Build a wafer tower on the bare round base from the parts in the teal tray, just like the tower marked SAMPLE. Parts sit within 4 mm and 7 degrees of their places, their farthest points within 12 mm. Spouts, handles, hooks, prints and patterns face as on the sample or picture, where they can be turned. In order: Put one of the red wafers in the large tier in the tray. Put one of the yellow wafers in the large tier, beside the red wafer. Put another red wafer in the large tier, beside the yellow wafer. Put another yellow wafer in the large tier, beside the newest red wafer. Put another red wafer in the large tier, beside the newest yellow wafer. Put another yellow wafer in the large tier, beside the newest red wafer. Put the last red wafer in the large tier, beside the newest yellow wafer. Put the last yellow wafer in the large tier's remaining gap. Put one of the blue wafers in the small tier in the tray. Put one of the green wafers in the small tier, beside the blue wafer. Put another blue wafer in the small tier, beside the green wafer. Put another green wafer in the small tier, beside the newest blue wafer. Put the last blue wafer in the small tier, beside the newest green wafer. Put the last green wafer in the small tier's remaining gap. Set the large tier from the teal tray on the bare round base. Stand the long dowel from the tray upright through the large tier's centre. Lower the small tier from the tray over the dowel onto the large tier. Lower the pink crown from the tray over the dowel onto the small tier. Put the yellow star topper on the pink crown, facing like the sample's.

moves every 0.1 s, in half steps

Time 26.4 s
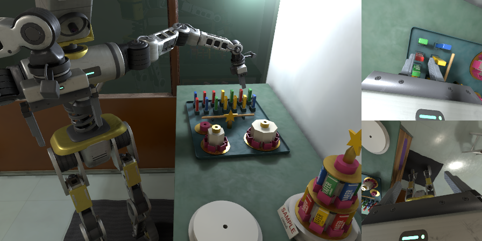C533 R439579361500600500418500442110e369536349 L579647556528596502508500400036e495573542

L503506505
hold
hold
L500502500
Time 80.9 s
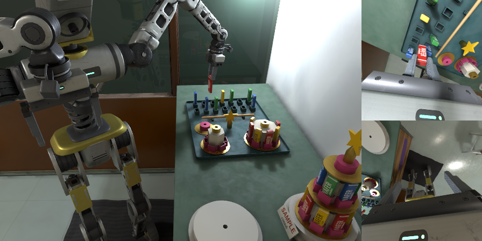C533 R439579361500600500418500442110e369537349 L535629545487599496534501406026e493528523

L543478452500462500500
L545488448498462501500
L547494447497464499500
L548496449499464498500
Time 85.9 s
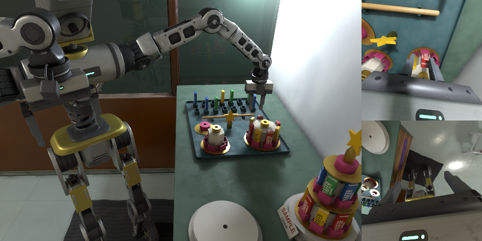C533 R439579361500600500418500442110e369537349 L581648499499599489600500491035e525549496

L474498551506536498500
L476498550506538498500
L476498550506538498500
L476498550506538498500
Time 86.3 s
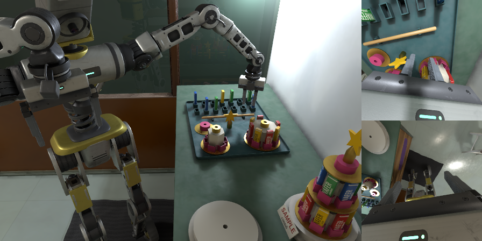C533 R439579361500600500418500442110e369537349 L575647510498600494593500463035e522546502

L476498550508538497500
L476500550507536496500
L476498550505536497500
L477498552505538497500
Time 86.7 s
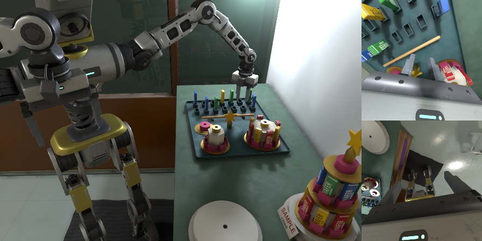C533 R439579361500600500418500442110e369537349 L569647522500600499578500438035e518544507

L477498549507538496500
L477498549506536494500
L477496549504536495500
L477498549504538495500
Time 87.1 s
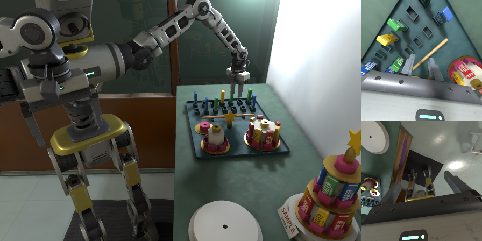C533 R439579361500600500418500442110e369537349 L564646533504600503558500418035e514541513

L477498549504538495500
L477498549504538495500
L477498549503538493500
L477498549503536493500
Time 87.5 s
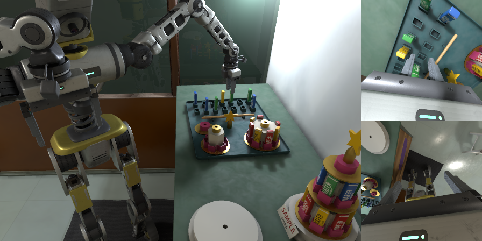C533 R439579361500600500418500442110e369537349 L559646543509600503531500405035e508540520

L476498550501536494500
L477498549501534494500
L482506538501520497500
L486512526502508499500
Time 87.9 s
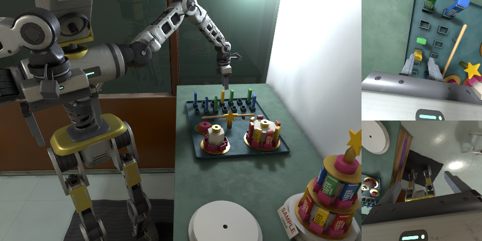C533 R439579361500600500418500442110e369537349 L554646554514599501509500400035e501542528

L493514512
L499510503
L500506500
hold
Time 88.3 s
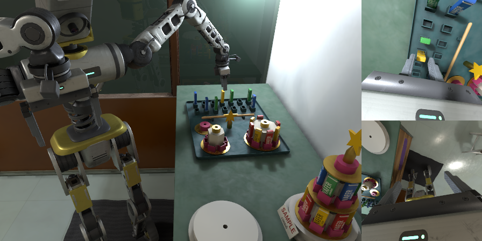C533 R439579361500600500418500442110e369537349 L554648555514599502508500400035e501543529

hold
hold
L500506500
L500514500
L500524500
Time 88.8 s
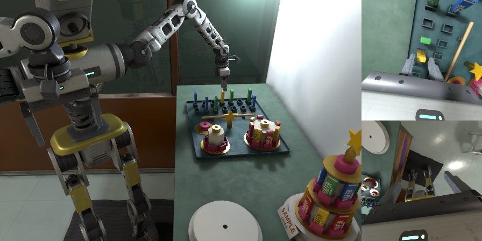C533 R439579361500600500418500442110e369537349 L553650555514599501508500400035e502544529

L500528500
L500522500
L498514501
L500508500
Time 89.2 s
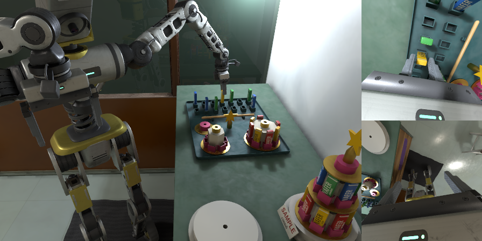C533 R439579361500600500418500442110e369537349 L553655555514599501508500400035e503547530

hold
L500500500
hold
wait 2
L500500500500500500489
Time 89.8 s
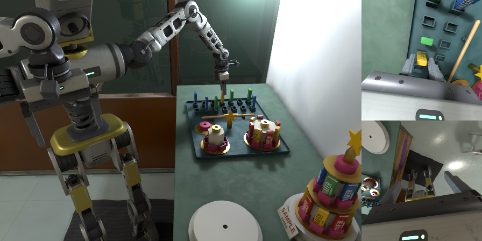C533 R439579361500600500418500442110e369537349 L553655555514599502508500400035e503548530

hold
hold
hold
L500490500
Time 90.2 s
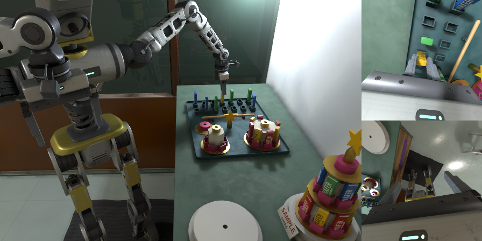C533 R439579361500600500418500442110e369537349 L553655555514599501508500400026e503548530

L500474500
L503450493
L511428483500498500500
L525432462500492500500
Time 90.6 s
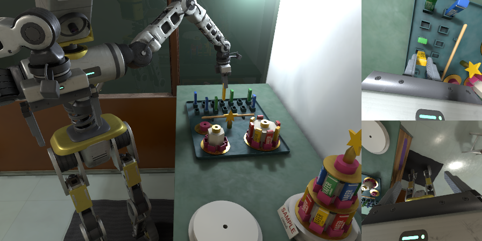C533 R439579361500600500418500442110e369537349 L555643553514599502510501400026e501540527

L542456436498482501500
L552476419498474501500
L555482417500470500500
L554482418500470500500
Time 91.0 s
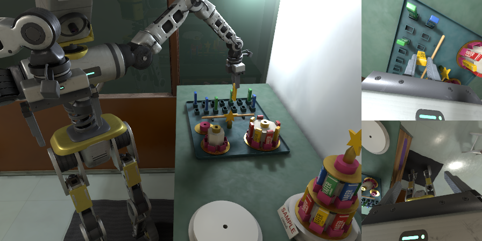C533 R439579361500600500418500442110e369537349 L566637535513599505529501404026e507535516

L553482417499470498500
L554482416499468498500
L555482417500468500500
L555482417500470500500e533508430
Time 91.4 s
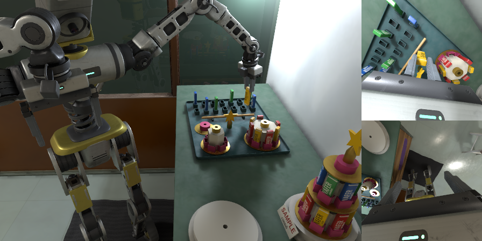C533 R439579361500600500418500442110e369537349 L578633517512599508551501414026e515534502

L554482416499470498500e531512431
L554482416499470498500e528516433
L553484417500470500500
L550486423500472500500
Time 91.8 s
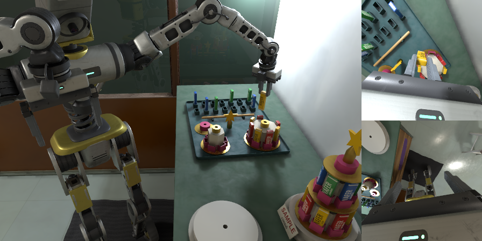C533 R439579361500600500418500442110e369536349 L590629498510599510569501428026e522538486

L542490433497476499500
L533492449499484498500
L521496467500492500500
L511502481
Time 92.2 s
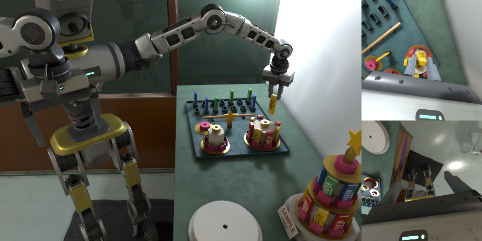C533 R439579361500600500418500442110e369537349 L597628488509599511576501436026e525545478

L506508491
hold
L501502502
hold
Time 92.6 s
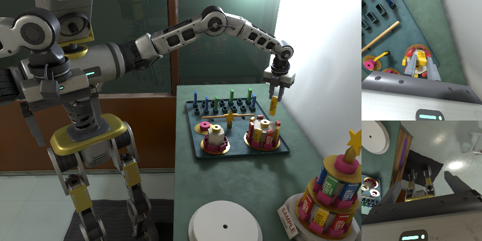C533 R439579361500600500418500442110e369537349 L597629488509599511576500435026e526546478

hold
hold
L500516500
L499536498
L497558499
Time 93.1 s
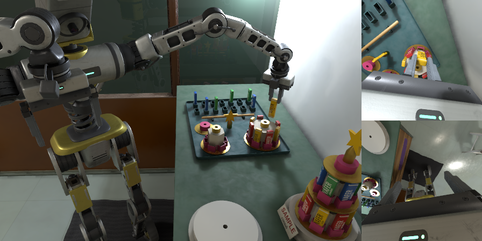C533 R439579361500600500418500442110e369537349 L597633487509599511576500435026e527548478

L496570498501502502500
L499564498
L501550497
L499540498e507526507
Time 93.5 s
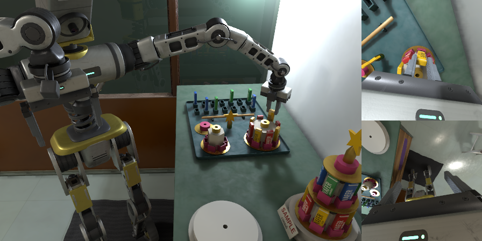C533 R439579361500600500418500442110e369537349 L597647487508599511576501435026e530556477

L500536500
L500532500
L500526500e503518508
L500514500e501510509
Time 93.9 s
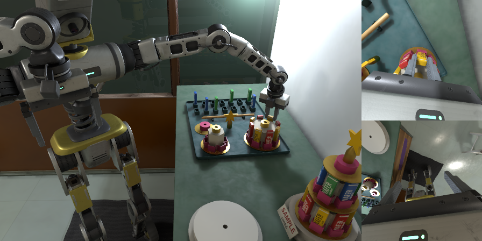C533 R439579361500600500418500442110e369537349 L596654487508599511576501435026e531561479

Le502504506
hold
hold
L500500500500500500509
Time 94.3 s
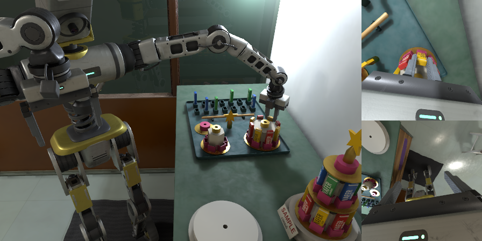C533 R439579361500600500418500442110e369537349 L597654487508599511576501435026e531562479

hold
hold
hold
L500496500
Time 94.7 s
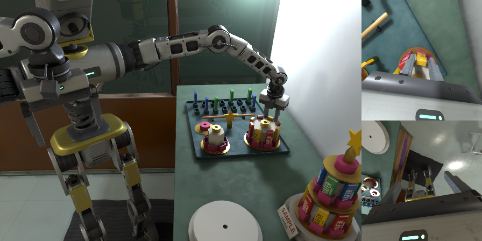C533 R439579361500600500418500442110e369537349 L597654487508599511576501435035e531562479

L500482500
L495464503500502500500
L473452521498510501500
L446450538496518505500
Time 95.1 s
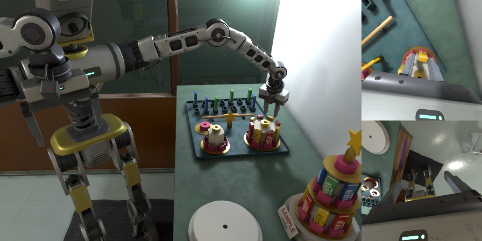C533 R439579361500600500418500442110e369537349 L594647489508599511573501432035e529554482

L426470554493524507500
L414492562493530507500
L411502564492532510500
L410500563493532512500
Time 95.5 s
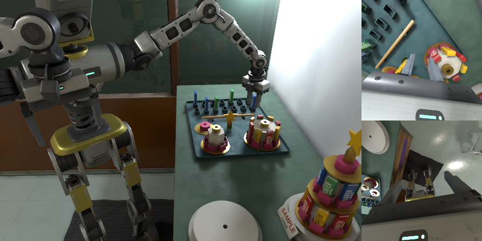C533 R439579361500600500418500442110e369537349 L576644502504600504557501418035e520540497

L410500563495530511500
L409500566495530511500
L409500566495532511500
L409502566495532511500
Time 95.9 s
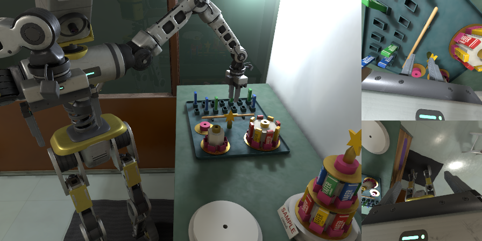C533 R439579361500600500418500442110e369537349 L556644516497600499536500407035e511534510

L410504567498530511500
L412506566498530511500
L420506561498528511500
L431508551499522510500
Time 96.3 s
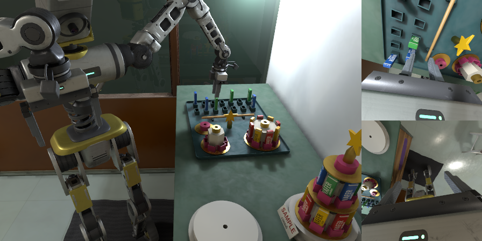C533 R439579361500600500418500442110e369537349 L536645530489599498514500401035e502532518

L451512535501512504500
L475516519501504502500
L489514509
L498512504
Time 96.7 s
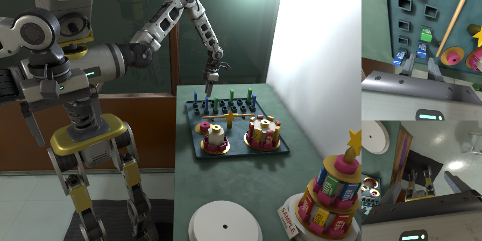C533 R439579361500600500418500442110e369537349 L529648536486599499508500400035e501533521

hold
hold
hold
L502506499
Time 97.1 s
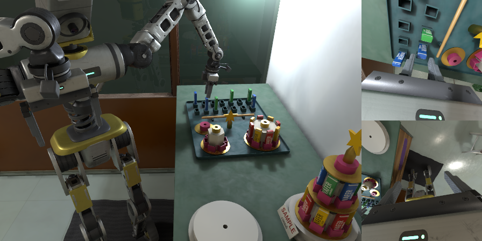C533 R439579361500600500418500442110e369537349 L529649536486599499508500400035e501533521

L500514500500502500500
L499524498
L499528498500502500500
L500522500500502500500
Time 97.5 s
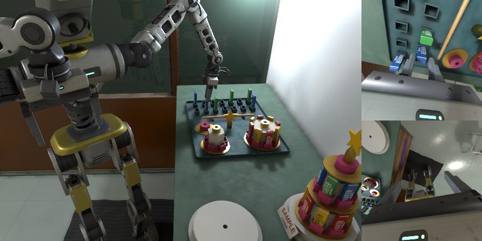C533 R439579361500600500418500442110e369537349 L529654535486599499507500400035e503536522

L500516500
hold
hold
hold
L500500500500500500489
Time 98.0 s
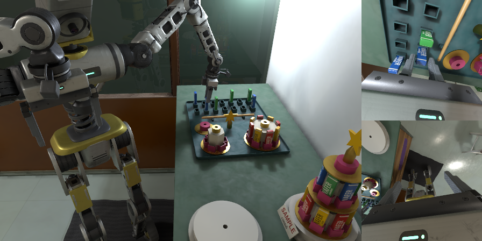C533 R439579361500600500418500442110e369537349 L529655535486599499507500400035e504538522

hold
hold
hold
L500490500
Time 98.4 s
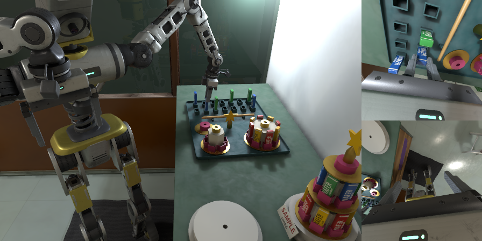C533 R439579361500600500418500442110e369537349 L529655535486599499507500400026e504538522

L500474500
L501452494
L504430481
L509430456
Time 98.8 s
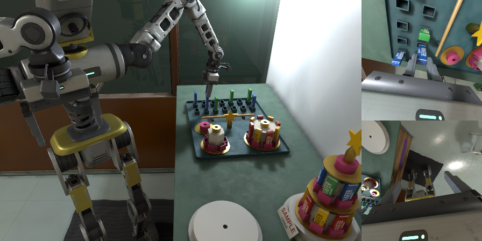C533 R439579361500600500418500442110e369537349 L530645533486599499507500400026e500530519

L516454427
L521474409
L522480403
L522480403500498500500
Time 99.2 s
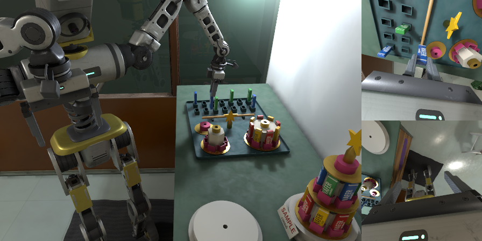C533 R439579361500600500418500442110e369537349 L534637515486599500506501400026e501523510

L522482403
L521482402e513486448
L521480402e511490459
L522480403e508498483
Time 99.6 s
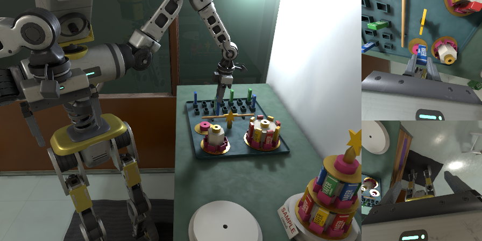C533 R439579361500600500418500442110e369536349 L538633493486599500507501400026e504520499

L523480405497498499500e509508499
L520482412e513514506
L518484423e514516507
L513488441e515516504
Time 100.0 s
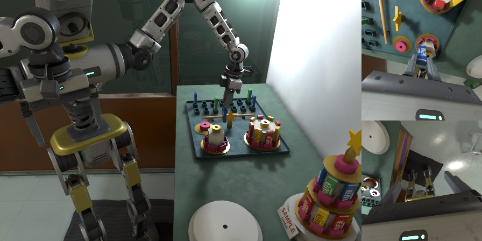C533 R439579361500600500418500442110e369537349 L543629474486599499508500400026e506523499

L509496460e512514504
L504502478e510510501
L502506492e507506500
L502506499e503504501
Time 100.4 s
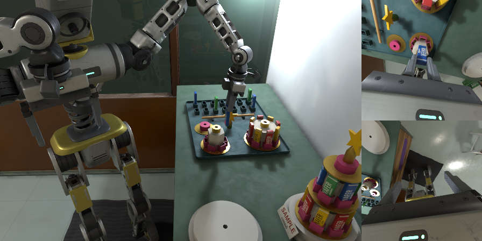C533 R439579361500600500418500442110e369536349 L544629468486599499508500400026e509525499

Le500502500
L500500500
hold
hold
L499516498
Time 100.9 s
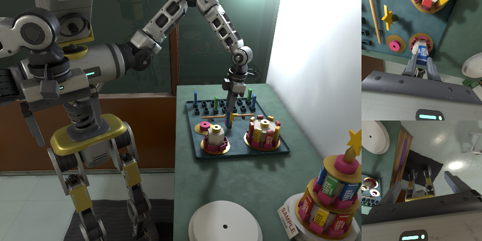C533 R439579361500600500418500442110e369537349 L544629468486599499508500400026e509525499

L499536498
L497558499500502500500
L496570498
L497564499
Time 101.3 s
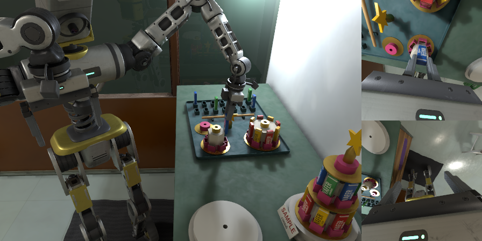C533 R439579361500600500418500442110e369537349 L544641468486599499507500400026e515531496

L498550501
L500540500
L500536500
L500530500
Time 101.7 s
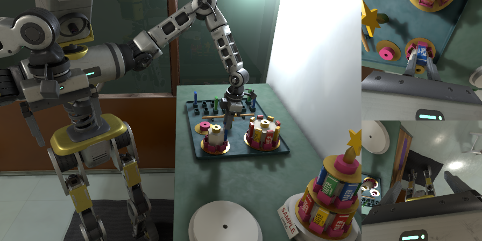C533 R439579361500600500418500442110e369537349 L543651468486599499507500400026e519537495

L500526500
L500514500
L500504500
hold
hold
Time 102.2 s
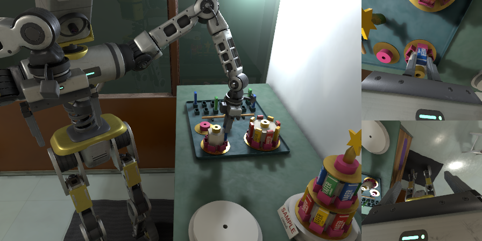C533 R439579361500600500418500442110e369537349 L543654468486599499507500400026e521540494

L500500500502500499509
hold
hold
hold
